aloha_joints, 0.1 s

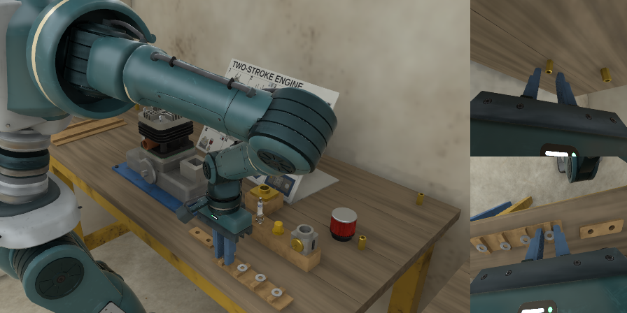R joints 70 76 -123 132 46 -57 -110, 224 -296 25, 0 0 -100, -2 100 0, 19. L joints 67 49 -91 57 -115 45 49, 614 472 58, 42 21 -88, -46 89 -1, 29. Torso joints 434. Base. Camera -236 -821 619, 61 65 -46, 73 -68 0
[1.172, 0.852, -1.596, 0.989, -2.009, 0.782, 0.855, 0.26, 1.217, 1.320, -2.154, 2.300, 0.795, -1.001, -1.915, 0.17, 0.434, 0.000, 0.000, 0.000]

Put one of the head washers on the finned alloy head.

[1.173, 0.852, -1.596, 0.991, -2.010, 0.782, 0.855, 0.26, 1.245, 1.347, -2.137, 2.338, 0.828, -1.037, -1.931, 0.00, 0.434, 0.000, 0.000, 0.000]
